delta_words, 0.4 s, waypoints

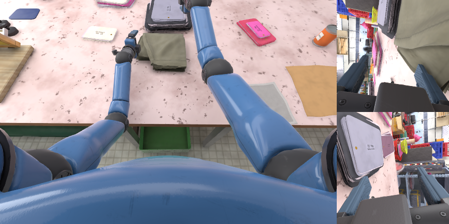R 75 378 847, -21 28 94, -6 -96 27, 90. L -187 551 733, 12 27 95, -3 96 -27, 90. Base. Head 0 64. Camera 645, 0 90 43, 100 0 0

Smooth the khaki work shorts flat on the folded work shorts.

R right 0 L left 1 up 7 tipaway 0 open 1 B500500500
